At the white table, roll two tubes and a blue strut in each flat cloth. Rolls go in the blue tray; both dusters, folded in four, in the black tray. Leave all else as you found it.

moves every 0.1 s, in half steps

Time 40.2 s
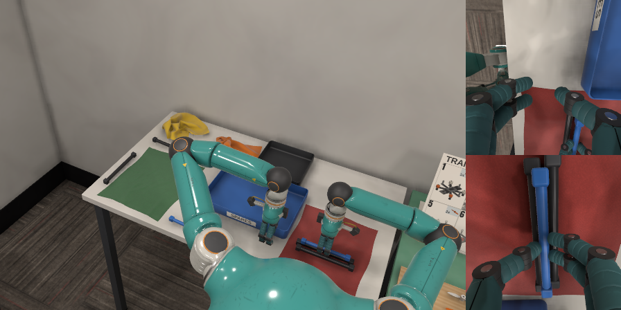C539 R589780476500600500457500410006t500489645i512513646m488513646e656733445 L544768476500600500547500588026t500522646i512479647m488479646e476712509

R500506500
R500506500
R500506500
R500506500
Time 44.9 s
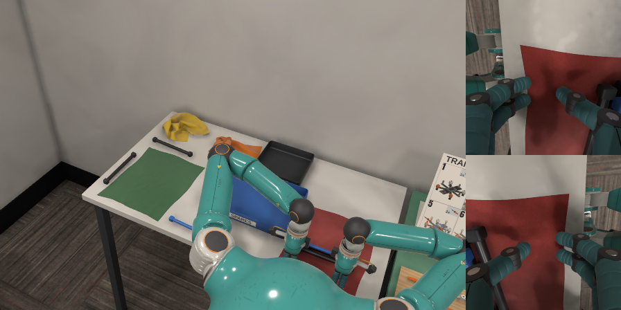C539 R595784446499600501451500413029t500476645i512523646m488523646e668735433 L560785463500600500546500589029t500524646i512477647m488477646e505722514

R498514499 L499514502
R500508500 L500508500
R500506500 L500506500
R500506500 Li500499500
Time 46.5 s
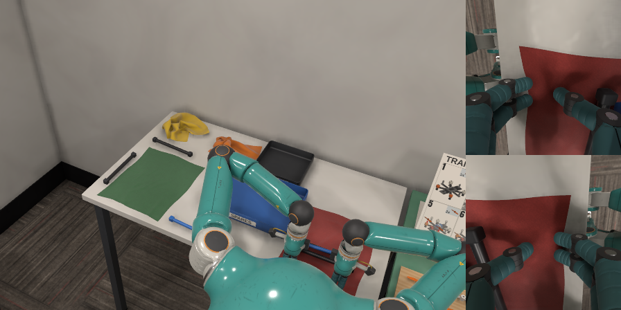C539 R595786447499600500452500413019t500482644i512519645m488518645e668736433 L560787463500600499546501589020t500518644i512481645m488481645e505724514

R503504505t500520491i500484494m500484494 Lt500485494i500513496m500512496
R503502503t500513495i500488497m500488497 L503500505t500506503i500496502m500496502
R503502503t500489507i500507505m500507505 L503500505t500504504i500497503m500498503
R500500500t500491506i500506504m500506504 L500500500t500509506i500494504m500494504
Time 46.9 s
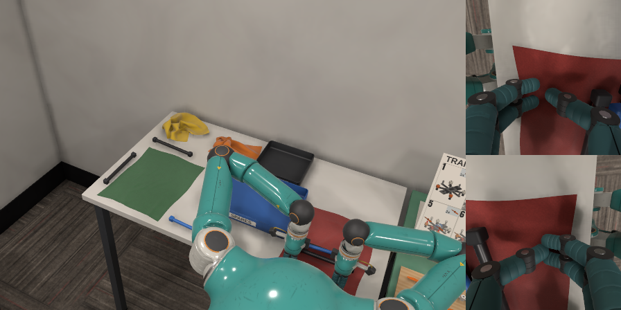C539 R596787447499600500452500412000t500497638i512506642m488506642e669737432 L561788464500600500546500589006t500511642i512488644m488488644e505724514

Rt500499502i500499501m500499501 Lt500500501i500500501m500500501
Rt500512495i500492497m500492497 Lt500493498i500506499m500505499
Lt500487495i500510497m500510497
Rt500509497i500493498m500493498 Li500509497
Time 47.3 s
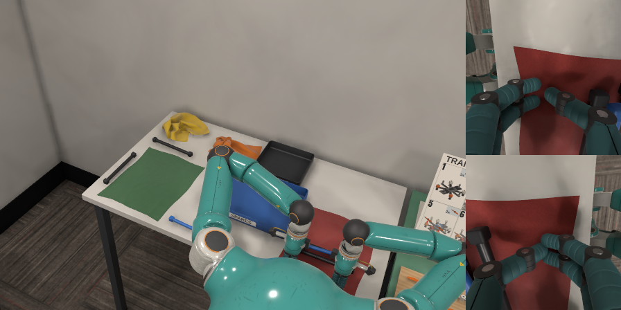C539 R596787447499600501452500413000t500497640i512505643m488505643e669736432 L561788464500600500546500589000t500507642i512491644m488491644e505724514

Rt500489506i500508504m500508504 Lt500508503i500495502m500495502
Rt500486505i500511503m500511503 Lt500513505i500491503m500491503
Ri500512503m500512503
Rt500489503i500510503m500511503 Lt500507502i500494502m500494502
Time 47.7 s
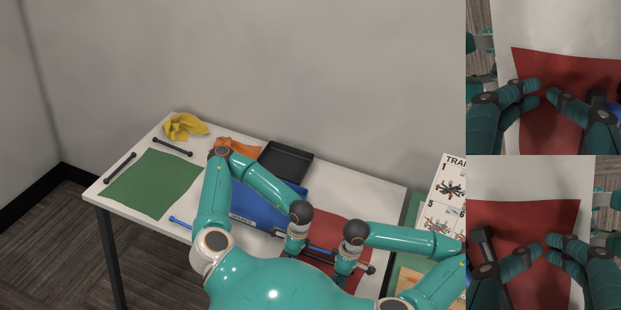C539 R595786447499600501452500413005t500489644i512511645m488511645e669736432 L561787464500600500546500589007t500512644i512488645m488488645e505724514

Rt500491502i500508502m500509502 Lt500506502i500495502m500495502
Rt500492502i500508502m500508502 Li500495502m500495502
Rt500492502i500508502 Lt500505502i500494502m500495502
Rm500507502 Lt500505502m500494502
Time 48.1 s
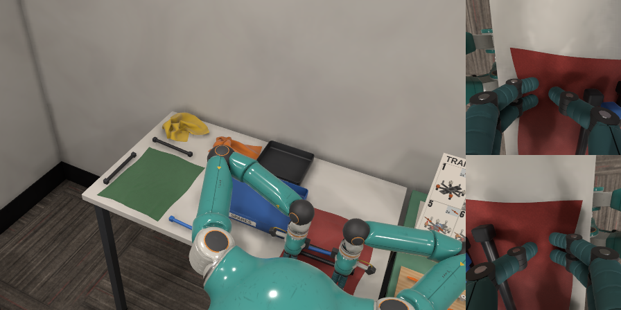C539 R596786448499600501452500413014t500484644i512515646m488515646e669736432 L561787464500600500546500589012t500515645i512486646m488486646e505724514

Rt500494502
Ri500506503 Lt500505502i500495502
Rt500495503 Lm500494501
Lt500505501
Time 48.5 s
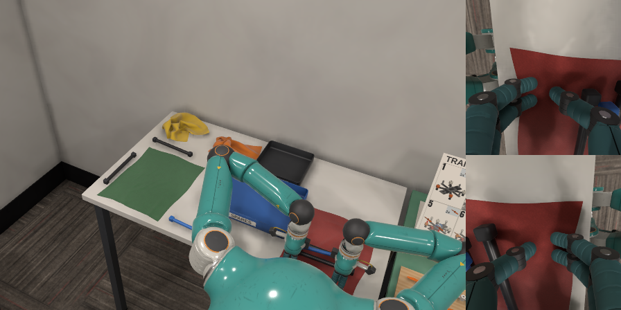C539 R595786447499600501452500413017t500483645i512516646m488517646e669736432 L561787464500600500546500589014t500516646i512485647m488485647e505724514

Rm500504502 Li500495501m500495501
Ri500505502m500502502
hold
Ri500504502m500501502 Lm500497501
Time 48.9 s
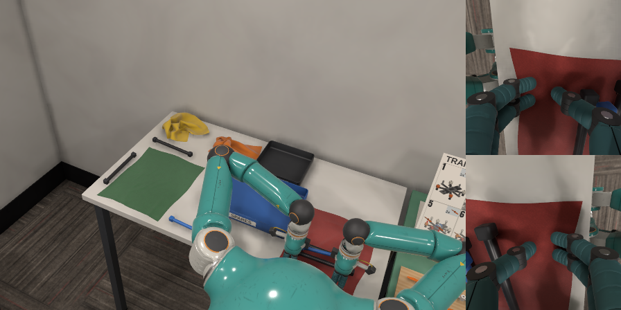C539 R595786447499600501452500413018t500483646i512517647m488518647e669736432 L561787464500600500546500589017t500518646i512484647m488483647e505724514

Rm500501501 Lt500498500i500501500m500501500
Rt500496501m500501501 Lt500494498i500504499m500504499
Ri500504501m500501500 Lt500492497i500506498m500505498
Rm500501500 Lt500494498m500504499
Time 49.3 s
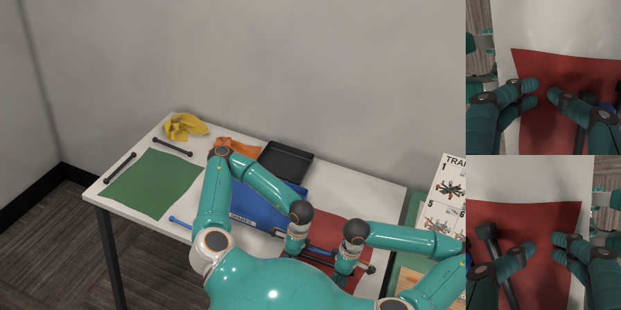C539 R595786447499600501452500412017t500482646i512516647m488517647e669736432 L561787464500600500546500589007t500512644i512488645m488487645e505724514

Rm500500501 Lt500498500i500502500
Rt500497501i500503501m500500501 Lt500506502i500496502m500497502
Rm500499500 Lt500506502m500496502
Lt500506502i500495502m500495502
